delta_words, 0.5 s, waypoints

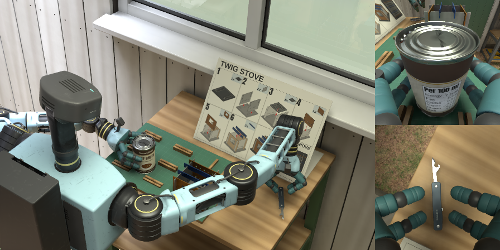R 322 1367 1260, -5 91 -42, -99 0 12, 28, tips 19 -22 109, 19 22 109, -19 22 109, -19 -22 109. L -119 1349 1409, 84 26 -48, -49 0 -87, 64, tips 19 40 131, 19 -41 131, -19 -42 131, -19 42 131. Base. Camera 1415, 1 65 76, 100 -2 0

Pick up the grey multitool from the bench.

R right 1 down 50 near 7 ccw 2 close 1t500500500i500500500m500500500r500500500 L down 2 tipaway 0 close 16t500491499i500516499m500517499r500484499 B500500500
